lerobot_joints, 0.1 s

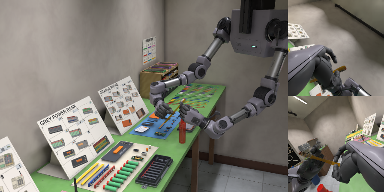R joints 36 -1 47 82 -74 -28, 581 -3 178, -35 86 -36, 87 44 22, 0, tips 15 35 109, 21 54 110, 5 45 62, -12 43 56, -28 40 51. L joints 14 0 60 135 -63 -43, 536 24 241, 7 -94 35, -91 -20 -36, 13, tips 16 -27 109, 23 -66 110, 5 -43 75, -11 -40 66, -27 -38 59. Torso joints 682. Base. Camera 1394 1284 758, -43 -85 -30, -89 45 -2
{"right_j1.pos": 36.3, "right_j2.pos": -1.0, "right_j3.pos": 46.6, "right_j4.pos": 81.7, "right_j5.pos": -74.2, "right_j6.pos": -28.1, "right_grip.pos": 0, "right_thumb_x.pos": 15.2, "right_thumb_y.pos": 35.2, "right_thumb_z.pos": 108.5, "right_index_x.pos": 21.5, "right_index_y.pos": 54.2, "right_index_z.pos": 109.6, "right_middle_x.pos": 5.0, "right_middle_y.pos": 45.4, "right_middle_z.pos": 62.5, "right_ring_x.pos": -11.8, "right_ring_y.pos": 42.8, "right_ring_z.pos": 56.1, "right_little_x.pos": -27.7, "right_little_y.pos": 40.2, "right_little_z.pos": 50.6, "left_j1.pos": 14.4, "left_j2.pos": 0.3, "left_j3.pos": 60.4, "left_j4.pos": 135.3, "left_j5.pos": -63.2, "left_j6.pos": -43.3, "left_grip.pos": 13, "left_thumb_x.pos": 15.6, "left_thumb_y.pos": -27.0, "left_thumb_z.pos": 108.6, "left_index_x.pos": 22.6, "left_index_y.pos": -65.8, "left_index_z.pos": 109.5, "left_middle_x.pos": 5.0, "left_middle_y.pos": -43.4, "left_middle_z.pos": 74.6, "left_ring_x.pos": -11.3, "left_ring_y.pos": -40.1, "left_ring_z.pos": 66.0, "left_little_x.pos": -27.0, "left_little_y.pos": -37.6, "left_little_z.pos": 59.5, "t1.pos": 682.4, "forward.pos": 0.0, "left.pos": 0.0, "turn_left.pos": 0.0}

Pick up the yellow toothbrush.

{"right_j1.pos": 36.3, "right_j2.pos": -1.0, "right_j3.pos": 46.6, "right_j4.pos": 81.7, "right_j5.pos": -74.3, "right_j6.pos": -28.0, "right_grip.pos": 0, "right_thumb_x.pos": 17.1, "right_thumb_y.pos": 43.9, "right_thumb_z.pos": 103.7, "right_index_x.pos": 21.5, "right_index_y.pos": 48.9, "right_index_z.pos": 107.2, "right_middle_x.pos": 5.0, "right_middle_y.pos": 45.4, "right_middle_z.pos": 62.4, "right_ring_x.pos": -11.7, "right_ring_y.pos": 42.8, "right_ring_z.pos": 56.0, "right_little_x.pos": -27.7, "right_little_y.pos": 40.2, "right_little_z.pos": 50.5, "left_j1.pos": 17.2, "left_j2.pos": -0.2, "left_j3.pos": 57.4, "left_j4.pos": 132.9, "left_j5.pos": -66.8, "left_j6.pos": -42.8, "left_grip.pos": 13, "left_thumb_x.pos": 15.6, "left_thumb_y.pos": -27.0, "left_thumb_z.pos": 108.6, "left_index_x.pos": 22.6, "left_index_y.pos": -65.7, "left_index_z.pos": 110.3, "left_middle_x.pos": 5.0, "left_middle_y.pos": -44.1, "left_middle_z.pos": 74.6, "left_ring_x.pos": -11.3, "left_ring_y.pos": -40.1, "left_ring_z.pos": 66.8, "left_little_x.pos": -27.0, "left_little_y.pos": -37.6, "left_little_z.pos": 60.0, "t1.pos": 682.4, "forward.pos": -0.1, "left.pos": -0.2, "turn_left.pos": 0.0}
